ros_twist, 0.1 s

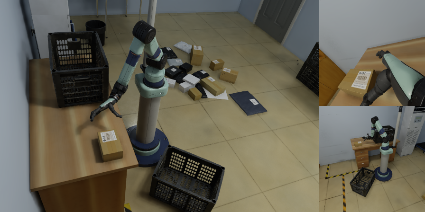R 377 -422 835, 86 -6 -50, -3 -100 6, 96, tips 15 -37 106, 21 129 107, 4 131 108, -13 131 104, -31 125 83. Camera 1413 -630 1925, -66 34 -67, 35 93 13

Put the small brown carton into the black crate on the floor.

twist: {linear: {x: 0.005, y: 0.009, z: -0.012}, angular: {x: 0.00, y: -0.06, z: 0.09}}
gripper: {position: 0.096}
thumb: {thumb_x: 0.000, thumb_y: 0.000, thumb_z: 0.000}
index: {index_x: 0.000, index_y: 0.000, index_z: 0.000}
middle: {middle_x: 0.000, middle_y: 0.000, middle_z: 0.000}
ring: {ring_x: 0.000, ring_y: 0.000, ring_z: 0.000}
little: {little_x: 0.000, little_y: 0.000, little_z: 0.000}
